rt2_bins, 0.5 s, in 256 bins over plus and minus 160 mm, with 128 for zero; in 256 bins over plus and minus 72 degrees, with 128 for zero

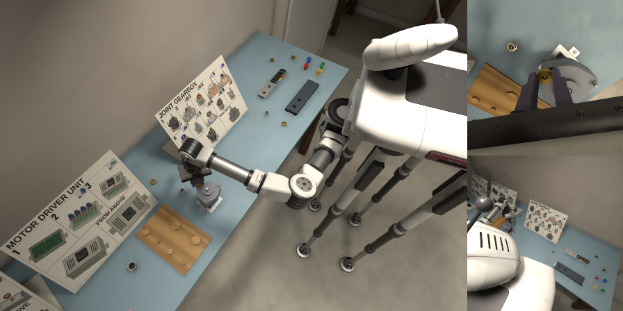R 683 356 968, 2 1 -100, -77 -63 -2, 22. Base. Camera 371 776 1968, 19 -49 -85, -94 -35 -1

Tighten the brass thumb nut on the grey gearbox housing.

0 128 128 129 129 130 22 227 128 128 128
